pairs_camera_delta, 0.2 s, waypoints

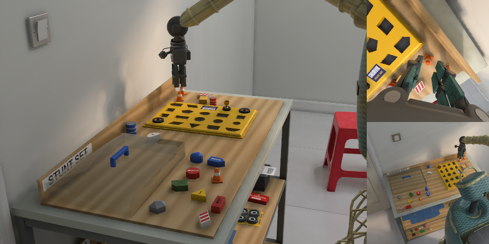R -18 -172 2038, 2 93 38, -17 -37 91, 31. Camera 1512, -3 -92 -38

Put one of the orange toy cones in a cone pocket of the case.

position x=+1 y=-1 z=+2 rotation rx=+0.2 ry=+0.0 rz=-0.1
